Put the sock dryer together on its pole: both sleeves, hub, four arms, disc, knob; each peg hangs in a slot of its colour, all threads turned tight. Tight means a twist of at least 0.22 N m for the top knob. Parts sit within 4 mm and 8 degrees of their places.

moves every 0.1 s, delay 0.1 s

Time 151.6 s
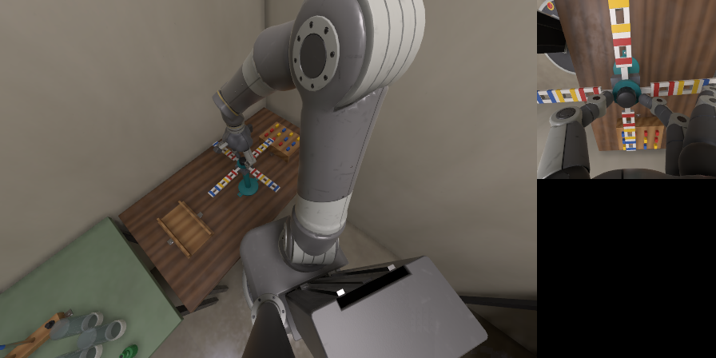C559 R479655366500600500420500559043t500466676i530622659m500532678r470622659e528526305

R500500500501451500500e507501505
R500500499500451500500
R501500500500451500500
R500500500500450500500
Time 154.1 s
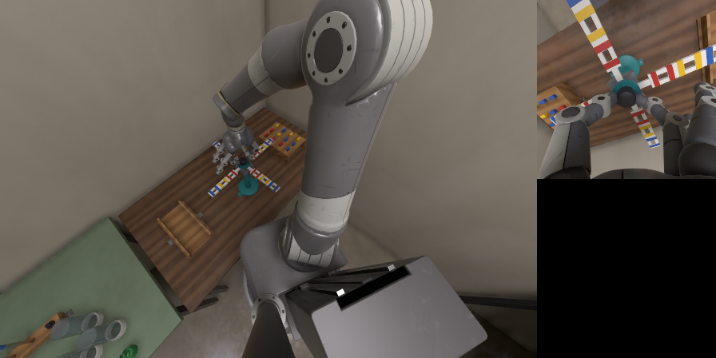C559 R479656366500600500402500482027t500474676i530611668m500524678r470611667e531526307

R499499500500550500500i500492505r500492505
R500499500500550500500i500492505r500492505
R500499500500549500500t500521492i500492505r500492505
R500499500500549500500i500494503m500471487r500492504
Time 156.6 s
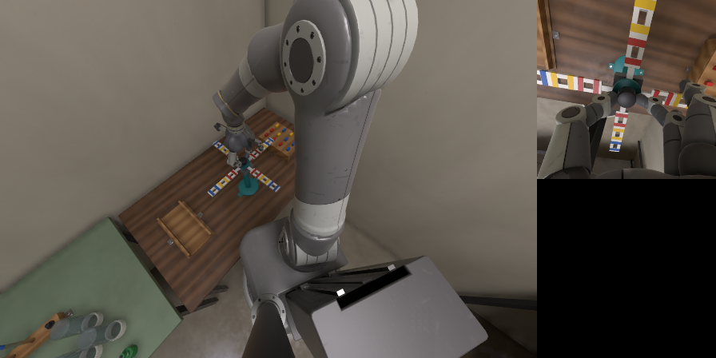C559 R479655366500600500554500584029t500473676i530595676m500525678r470594676e525525302

Rt500497500m500502500
Rt500496499m500503499
Rt500494499i500509496m500506499r500509496
Rt500494500i500517491r500519490
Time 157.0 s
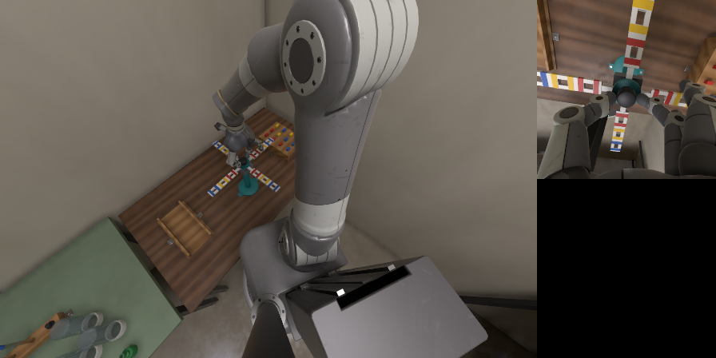C559 R479655366500600500556500583036t500469676i530596676m500529678r470596676e525525302

Rt500497500i500520488m500503500r500520489
Ri500519487r500516489
Ri500513490r500512490
R501498500i500509492r500509492
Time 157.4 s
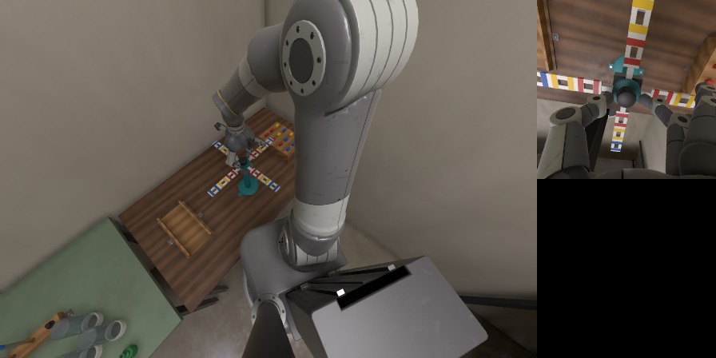C559 R479655366500600500556500583043t500466676i530619662m500532678r470617663e525525302

R501494500i500505495r500507494
R500489500r500504497
R500485500i500502498
R500486500
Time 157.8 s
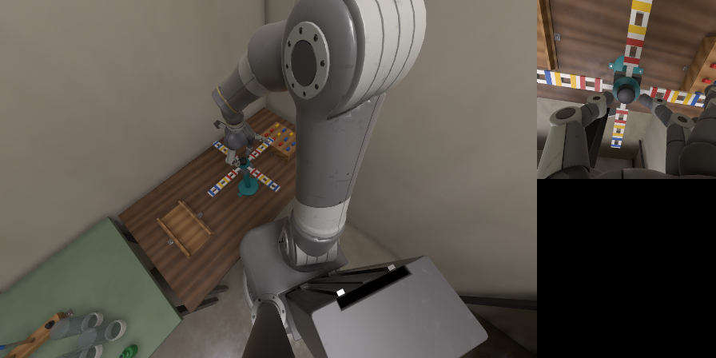C559 R479651366500600500556500583043t500466676i530624657m500532678r470624657e525524299

R500489501i500501500
R500494500
hold
hold
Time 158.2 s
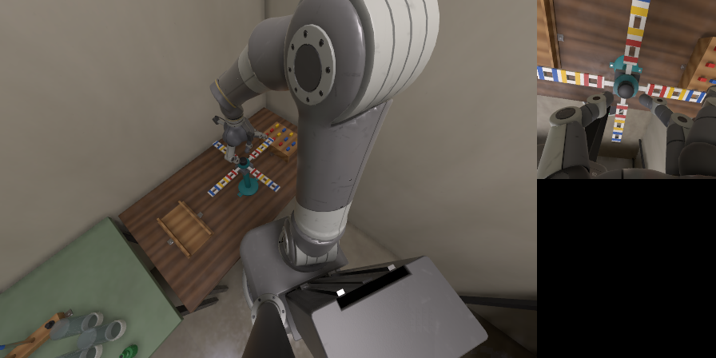C559 R479648366500600500556500583043t500466676i530625657m500532678r470624657e526524297

hold
hold
hold
R500501500
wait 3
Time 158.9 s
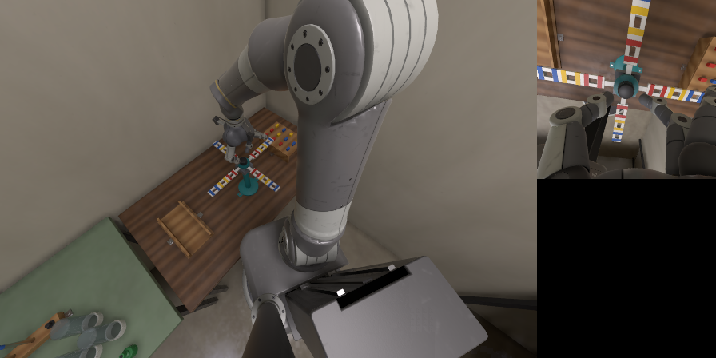C559 R479648366500600500556500583043t500466676i530625657m500532678r470624657e526524298

R504492504500503500500t500504500m500496500
R511486510500507500500
R521490519499513500500t500504500m500496500
R531498527499519500500t500504500m500496500
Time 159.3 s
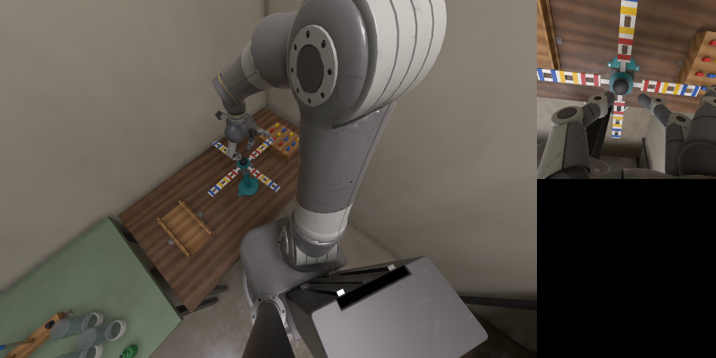C559 R484644370500600500565500576036t500469675i530625657m500528678r470624657e527524298

R538505535500524501500t500504500m500496500
R541509537500527501500t500501500
R542512538500530500500t500509498i500497502m500487496r500496504
R542513539500532500500t500502500i500499500m500496499r500500501
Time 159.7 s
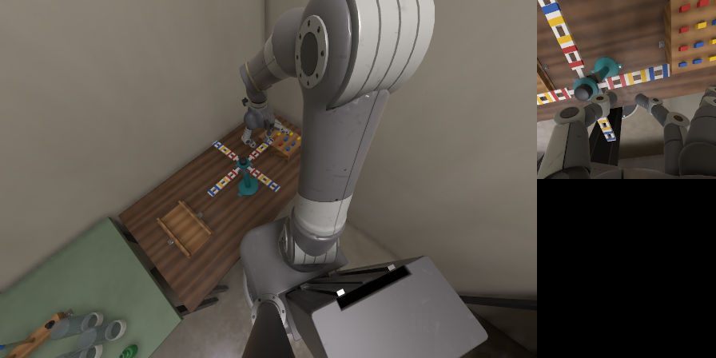C559 R502648386499600499590502544027t500473675i530624658m500523677r470624658e529526307

R543513538500533500500t500509498i500498502m500487496r500495504
R543514537501533501500t500498501i500503498m500506502r500502498e511512529
R541517537501533501500r500503497e512513530
R540522535501532500500r500505496e509516531
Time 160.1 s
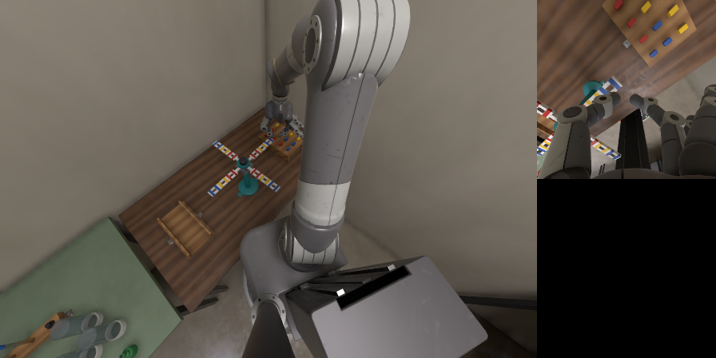C559 R520654403497600499600503494021t500476675i530624657m500520677r470620661e534532321

R536531532501531500500r500505496
R530539527501530500500r500504496
R521543519501527500500r500502498
R512544512502522500500r500502498
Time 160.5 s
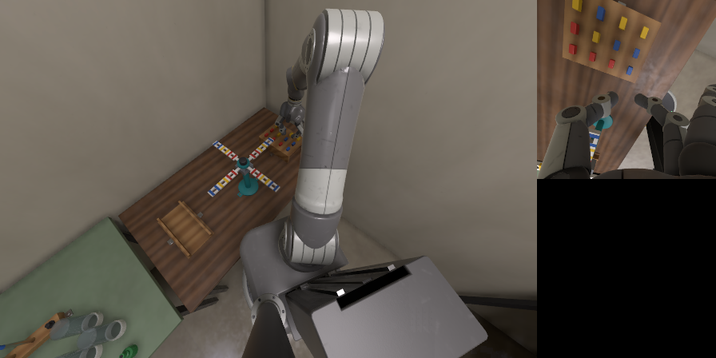C559 R534671414496600500587503450027t500474676i530624658m500524678r470622659e536542336

R505540505502517500500r500503497
R501534501501513500500
R499526499501507499500
R498518499
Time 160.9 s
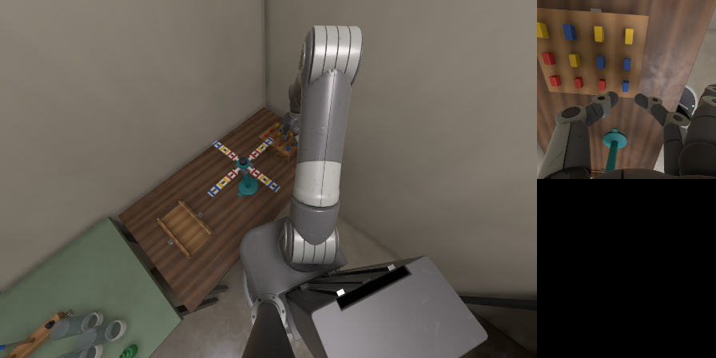C559 R536686416497600502575504434027t500474676i530624658m500524678r470622659e535548343

R498509500501500500500r500504496
R500503500
hold
hold
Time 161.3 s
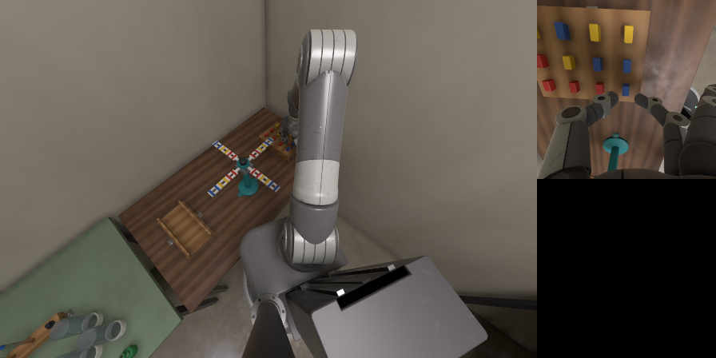C559 R535688416497600503575504434027t500474676i530624658m500524678r470622659e535549345

R499503500
R499507500
R499511500e503505505
R499513501e504507506
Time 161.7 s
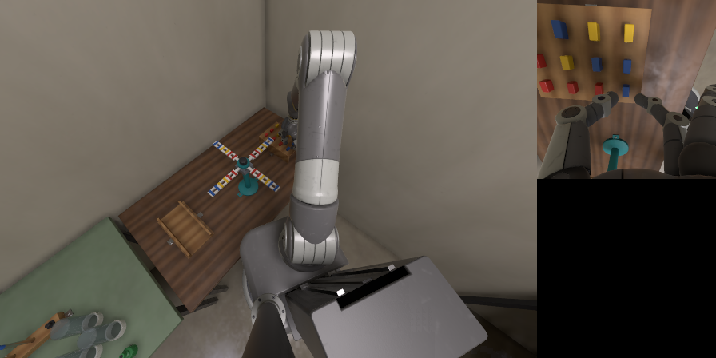C559 R535691416497600503575504434027t500474676i530624658m500524678r470622659e535551346

R500513501
R499512500
R499508500
R499505500
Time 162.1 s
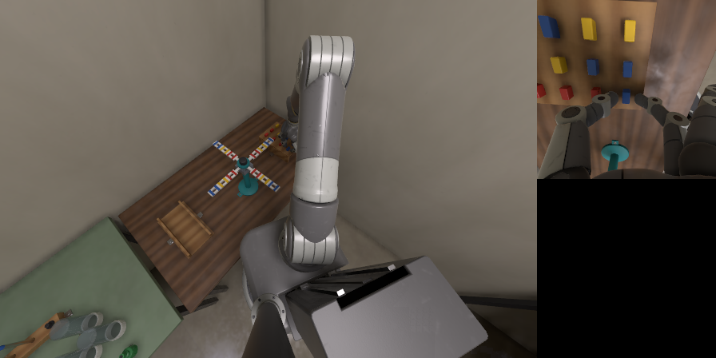C559 R535696416497600502575504434027t500474676i530624658m500524678r470622659e535553349

R500503500
Rm500500501
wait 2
Rt500504500m500496501r500503498
hold
Rt500504500
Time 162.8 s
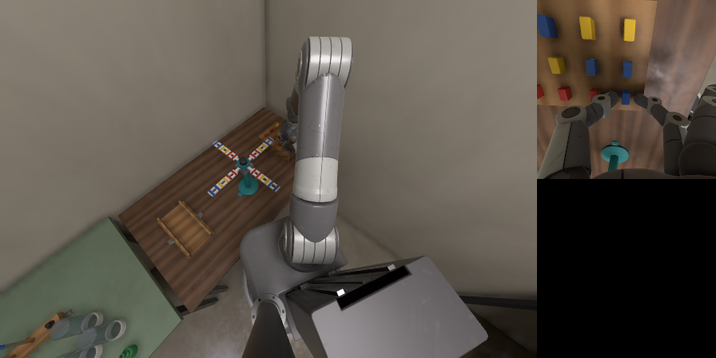C559 R535696416497600502575504434024t500475676i530624658m500523678r470623658e535554349

Rt500504500m500495500
Rt500504500m500495500
Rt500504500m500495500
Rt500504500m500495500
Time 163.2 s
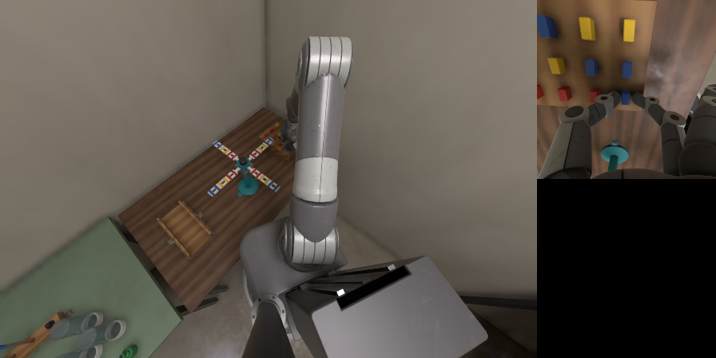C559 R535696416497600502575504434015t500480676i530624658m500518678r470624657e535554349

Rt500504500m500495500
Rt500499500m500499500
Rt500507497i500499501m500488495r500497503
Rt500515493i500496504m500476488r500493506
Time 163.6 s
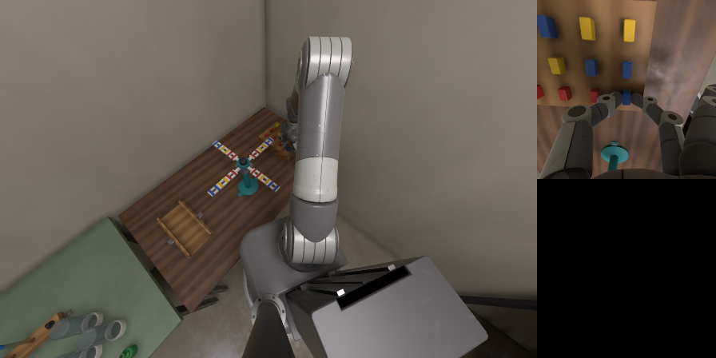C559 R535696417497600503575504434012t500481676i530624658m500517678r470625657e535554349

Rt500522490i500492507m500468483r500493506
R499494500500499499500i500491507r500492506
R499483500498499498500i500492506m500470485r500492506
R499470500497500497500i500492506r500492506
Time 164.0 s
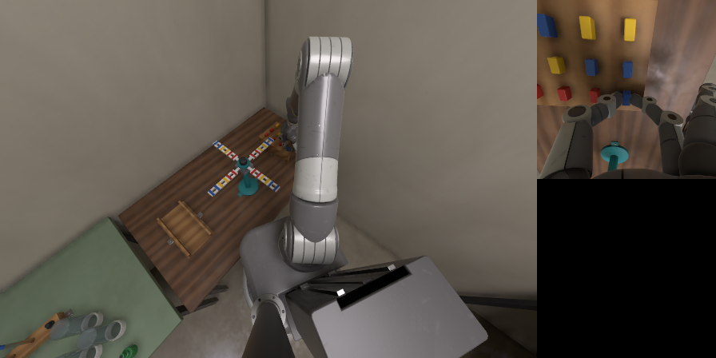C559 R535695416498600502576503435007t500484675i530615665m500514677r470616664e534552347

R500459501497500496500i500492505r500492505
R497451499497500496500i500492505r500492505
R492445495497500497500i500496502r500492505
R485443490t500519491i500495503m500469484r500492505e494476471
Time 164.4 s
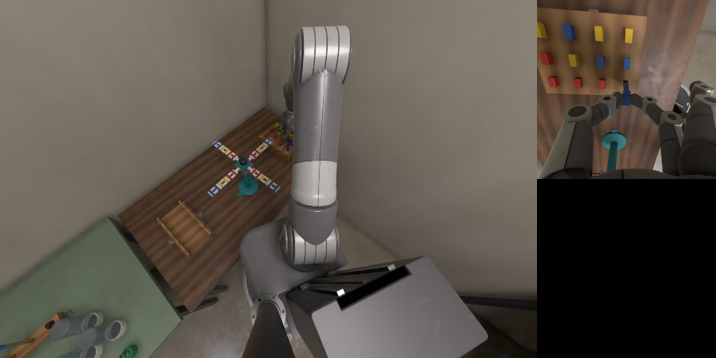C559 R534676416503600498575496435007t500484675i530606671m500515677r470607670e529544338

R478446485i500495503r500492504e495476469
R472449481e493478467
R468453478e492480467
R467457478i500498501r500496501e493483469
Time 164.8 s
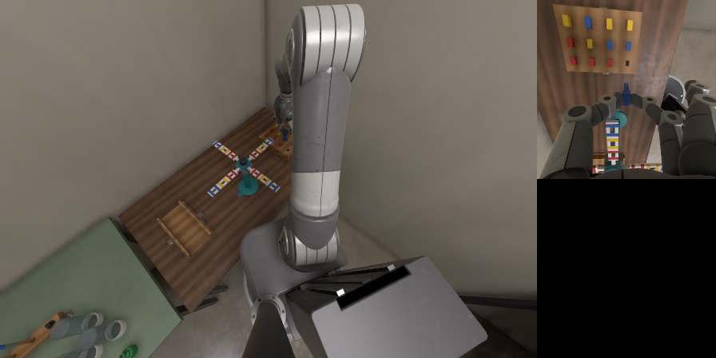C559 R524653409504600498576496435007t500484675i530601674m500514677r470598675e526533323

R468461478
R471471480
R475486483
R482501489
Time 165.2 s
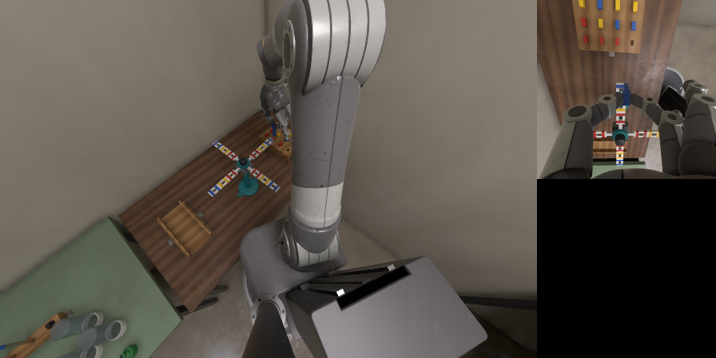C559 R510638400504600498575496435007t500484675i530600675m500514677r470594676e524529313

R492512496
R498513499
R500507500499500500500
hold
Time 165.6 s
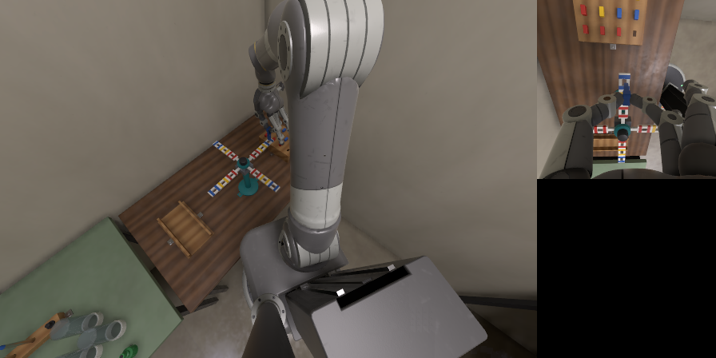C559 R507642398504600497575495435007t500484675i530600675m500514677r470594676e523529314

hold
hold
R500501500501499501500
R500502501502499502500
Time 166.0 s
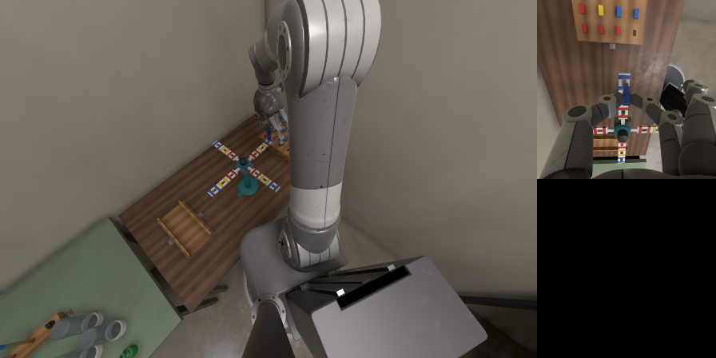C559 R507642398504600497576495435007t500484675i530600675m500514677r470594676e523529314

R500503500502500502500
R500504500
R500506500
R500507500
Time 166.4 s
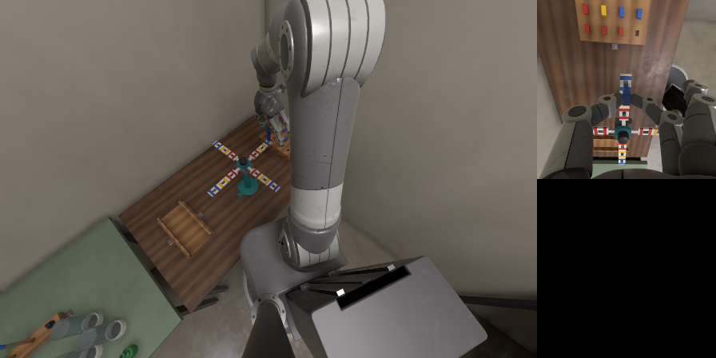C559 R507644398502600499576498435007t500484675i530600675m500514677r470594676e524529314

R500509500
R500511500
R501515499
R501519499
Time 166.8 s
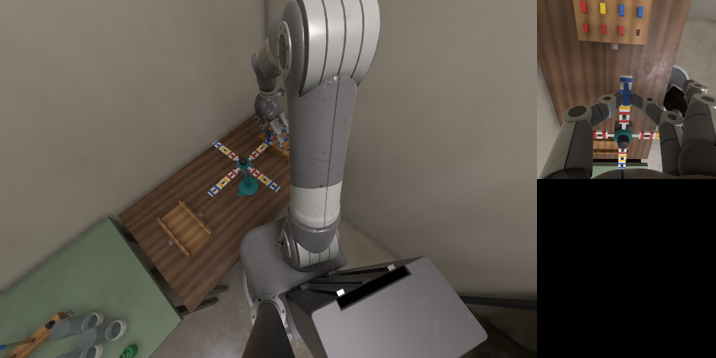C559 R507648398502600499576498435007t500484675i530600675m500514677r470594676e523530316

R501520499
R500518500
R500513500
R501509499
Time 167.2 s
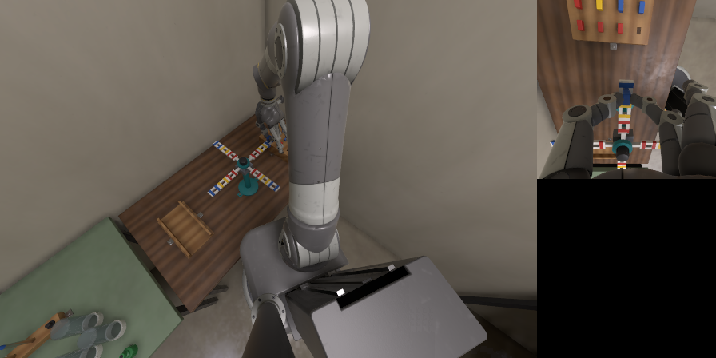C559 R507657398502600498576497435007t500484675i530600675m500514677r470594676e522532319

R501505499
R500502500
hold
R500500500
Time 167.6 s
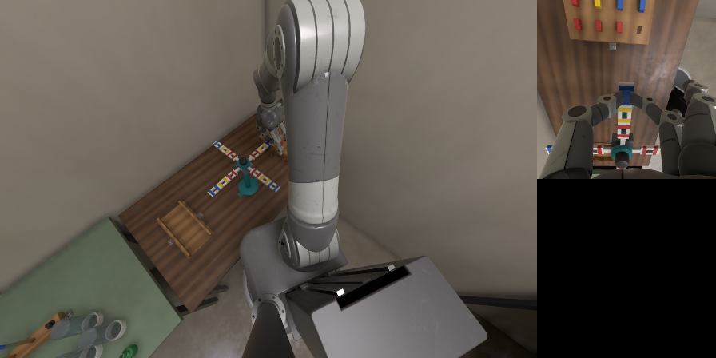C559 R507659398502600499576498435007t500484675i530600675m500514677r470594676e522532320

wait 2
Rt500515493i500499500m500477489
Rt500505498m500492497
Rt500499500i500501500m500501500
Rt500498500i500501500m500502500
Rt500497500m500503500
